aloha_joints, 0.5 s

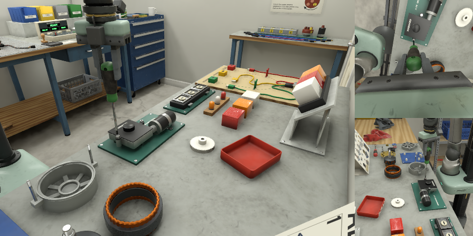R joints -46 5 2 87 0 88 114, 333 319 232, 0 0 -100, 91 41 0, 31. Torso joints 364. Base. Camera 784 -44 415, -50 72 -48, 82 57 0
[-0.796, 0.091, 0.034, 1.522, -0.001, 1.531, 1.982, 0.28, 0.364, 0.000, 0.000, 0.000]

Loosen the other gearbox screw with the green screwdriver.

[-0.781, 0.091, 0.049, 1.544, -0.003, 1.509, 1.859, 0.20, 0.364, 0.000, 0.000, 0.000]
